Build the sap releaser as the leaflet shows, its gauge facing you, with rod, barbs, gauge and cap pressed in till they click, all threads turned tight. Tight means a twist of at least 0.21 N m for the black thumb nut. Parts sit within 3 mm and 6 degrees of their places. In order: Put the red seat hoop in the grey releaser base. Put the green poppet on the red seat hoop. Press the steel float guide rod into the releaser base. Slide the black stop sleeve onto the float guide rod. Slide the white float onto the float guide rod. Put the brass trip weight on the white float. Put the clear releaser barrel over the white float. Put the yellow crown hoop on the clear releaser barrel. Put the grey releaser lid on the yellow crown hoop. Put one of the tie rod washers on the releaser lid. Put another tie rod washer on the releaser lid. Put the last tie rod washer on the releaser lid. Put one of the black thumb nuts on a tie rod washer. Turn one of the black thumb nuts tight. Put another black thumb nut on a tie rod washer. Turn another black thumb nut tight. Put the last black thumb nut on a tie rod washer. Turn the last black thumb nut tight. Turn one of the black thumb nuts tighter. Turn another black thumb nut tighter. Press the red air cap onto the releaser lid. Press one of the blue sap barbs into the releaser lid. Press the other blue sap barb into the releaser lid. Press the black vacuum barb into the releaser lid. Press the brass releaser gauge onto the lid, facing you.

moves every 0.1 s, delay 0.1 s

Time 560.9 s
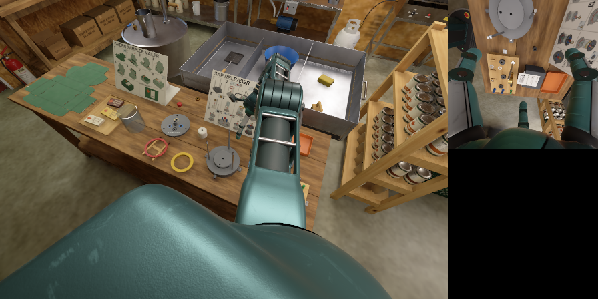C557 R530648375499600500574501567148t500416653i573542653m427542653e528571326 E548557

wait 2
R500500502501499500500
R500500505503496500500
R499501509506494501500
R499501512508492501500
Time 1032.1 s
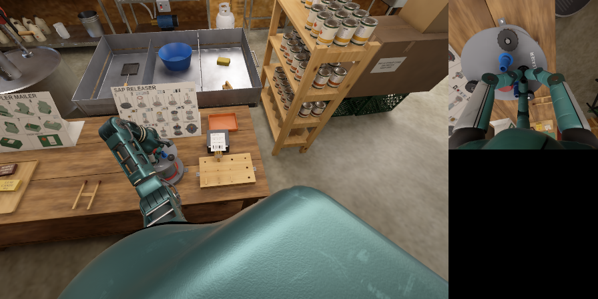C557 R428668349495600495437493423006t500490651i510506651m490506651e457627288 E454557

R500508500i466482470m534481469
R500509500i466482470m535481469
R500511500i466482471m534481469
R500513500i466482471m534481469
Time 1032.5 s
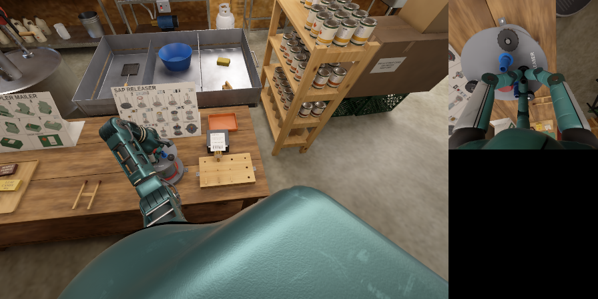C557 R427668350495600495437493423006t500490651i510506651m490506651e457627288 E454557

R500514500t500527481m533481470
R500514500
R501513500
R501509500
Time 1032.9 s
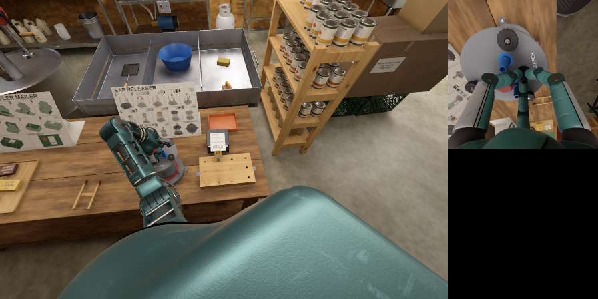C557 R427669350495600496437494423006t500490650i510506651m490506651e457627289 E454557

R501503500
R501498500
R501494500
R501494500
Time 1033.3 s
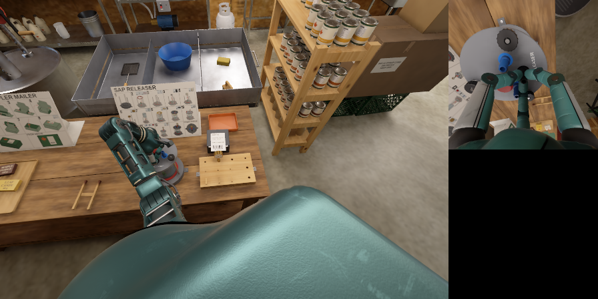C557 R428668348496600494437493423006t500490651i510506651m489506651e458627287 E454557

R501494500
hold
hold
R501497500
R501500500t500521487i473484479m527484479
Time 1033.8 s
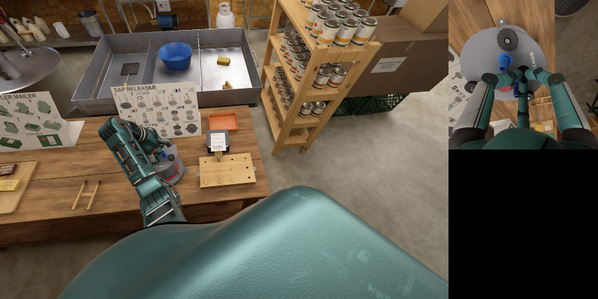C557 R428668348496600494437493423006t500490651i510506651m489506651e458627287 E454557

Rt500507496i490494494m510494494
Rt500499500i500500501m499500500
Rt500499500i501501500
Rt500499500i501501500m499500500
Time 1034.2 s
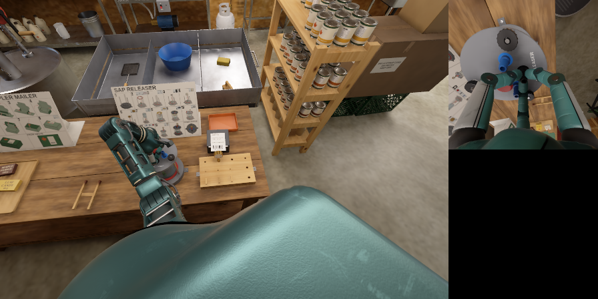C557 R428668349496600495437493423009t500488651i511506652m488507652e457627288 E454557

Rt500498499i501501499m499501499
Rt500494500i504503499m496502499
Rt500493501i506503500m495503500
hold
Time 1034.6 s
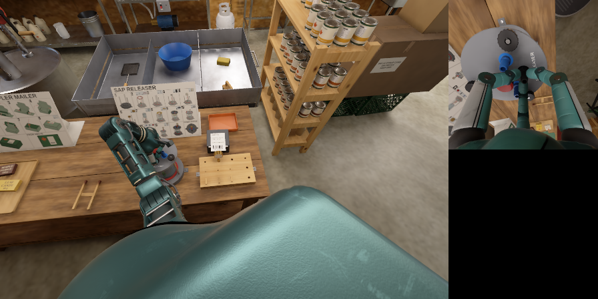C557 R428668349496600495437493423015t500485651i514508652m486508651e457627288 E454557

Rt500495502i502501501
Rt500494502
hold
Rt500494501
Rt500494502
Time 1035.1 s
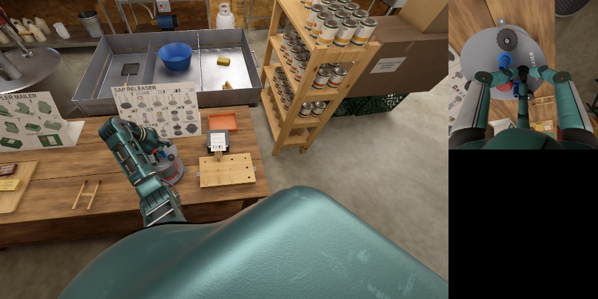C557 R428668349496600495437493423024t500481652i518510652m482511652e457627288 E454557

hold
R501499501t500494502
R501491502
R502481502
R504475502
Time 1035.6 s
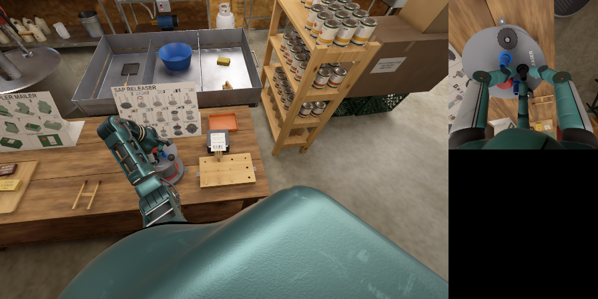C557 R428665349496600495437493423028t500476653i518510652m482511652e457627288 E454557

R507475502t500499499i503502500m497502500
R517479506500502500500t500495499i508505500m492505501
R528485510501504499500t500490499i512507500m488507500
R540495515501505499500m491505500
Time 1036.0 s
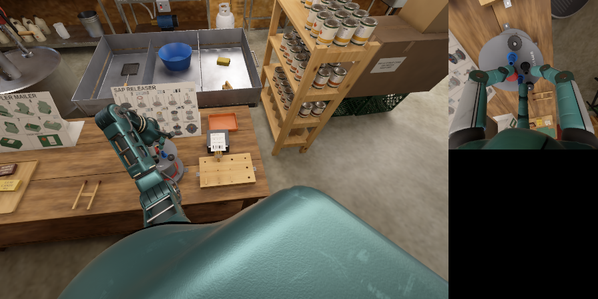C557 R433656351496600495435493424038t500471653i523513652m477513652e457625291 E454557

R546504518501505499500
R549514518500505499500
R548521517501505498500
R548526517501506498500
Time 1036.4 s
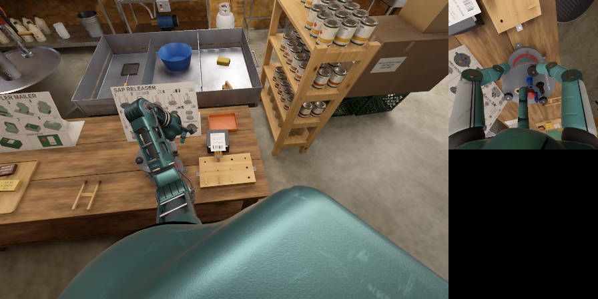C557 R453659358497600496430495429054t500465652i530517652m470517652e466627293 E454557

R549527518501506499500
R550527519502506499500
R549527518502506498500
R545525516502505498500
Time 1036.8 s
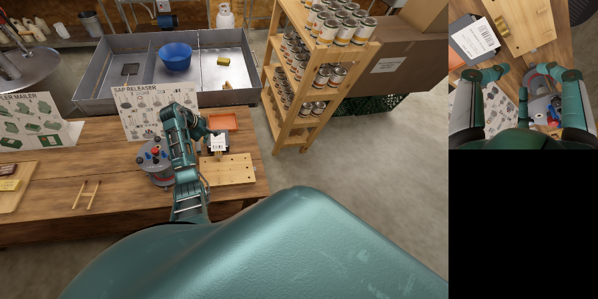C557 R474670366498600498424497436054t500464652i530518652m470517652e477630294 E454557

R540522515501504499500
R532519512501504499500
R525517509502503499500
R514516505
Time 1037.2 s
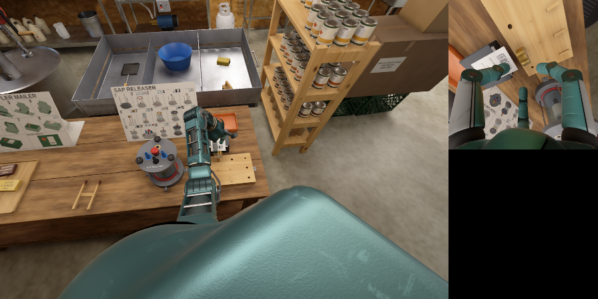C557 R490680372499600499420499441054t500464652i530518652m470517652e484629297 E454557

R505514502
R500508500
R500502500
hold
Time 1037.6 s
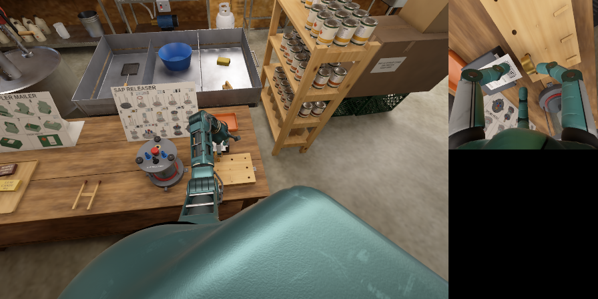C557 R493685373500600500419500441054t500464652i530518652m470517652e485629297 E454557

hold
R499507499
R498515499
R498518499
R499517499
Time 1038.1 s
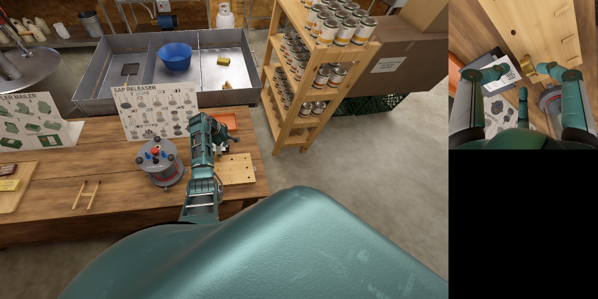C557 R493688373500600500419500441054t500464652i530518652m470517652e485629297 E454557

R500514500
R500511500
R500506500
hold
